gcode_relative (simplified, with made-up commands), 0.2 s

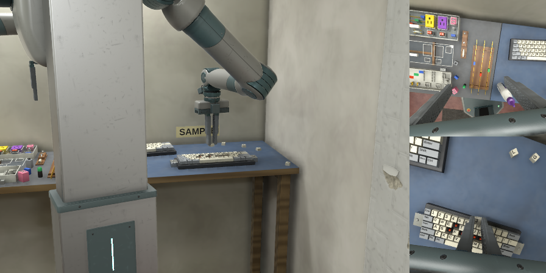R 408 -582 872, 1 0 -100, -10 -99 0, 16. L 568 -18 1073, 0 0 -100, 0 -100 0, 128. Base. Camera -1197 268 1334, 87 -44 -24, -45 -89 0

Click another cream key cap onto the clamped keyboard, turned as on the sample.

T1 G91 G1 X-31.6 Y4.0 Z-6.0 A0.0 B0.1 C-4.7 S9.7
